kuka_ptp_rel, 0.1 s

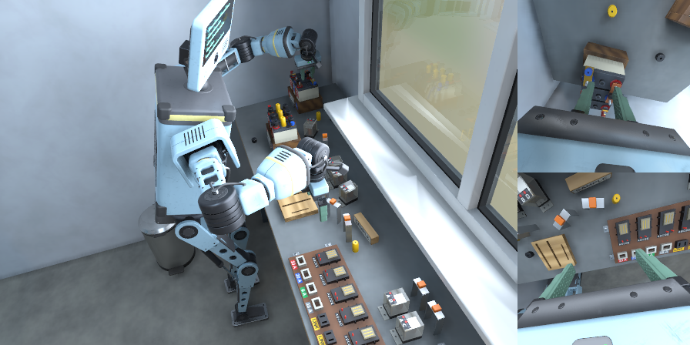R joints 29 104 -6 125 105 -85 32, 332 -436 205, 0 1 -100, 0 -100 -1, 110. L joints 110 44 -84 79 -105 107 122, 568 371 193, 0 30 -96, -100 1 0, 34. Torso joints 466. Base. Camera 96 -1275 1113, 7 76 -65, 96 -22 -15

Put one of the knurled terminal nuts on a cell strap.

R: PTP_REL {A1 0.14, A2 0.02, A3 -0.13, A4 0.02, A5 0.01, A6 0.01, A7 -0.01}
L: PTP_REL {A1 -0.98, A2 -3.53, A3 0.62, A4 -4.05, A5 0.63, A6 -1.69, A7 -0.08}
